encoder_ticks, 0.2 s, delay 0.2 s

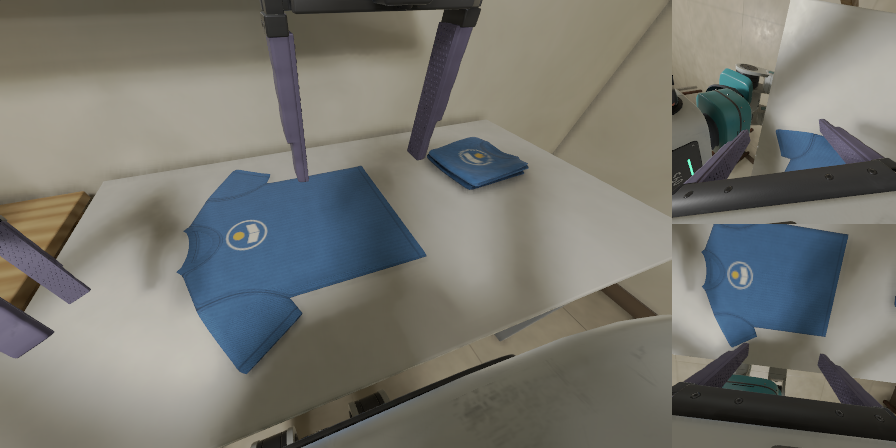R joints 144 31 -105 100 -43 97 -114, 352 -122 1050, 0 0 -100, 0 -100 0, 128. L joints 102 60 -85 100 133 -108 -9, 337 238 938, -43 -34 -84, 74 40 -54, 128. Torso joints 214. Base. Head -18 47. Camera 146 -24 1182, 65 -21 -73, -31 -95 0
3683,2404,853,3186,1555,3155,746,128,3209,2734,1086,3184,3565,818,1949,128,214,0,0,2048,1844,2583

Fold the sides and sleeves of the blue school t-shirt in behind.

3683,2405,853,3186,1555,3155,746,128,3331,2578,934,3070,3506,894,1875,128,214,0,0,2048,1844,2583
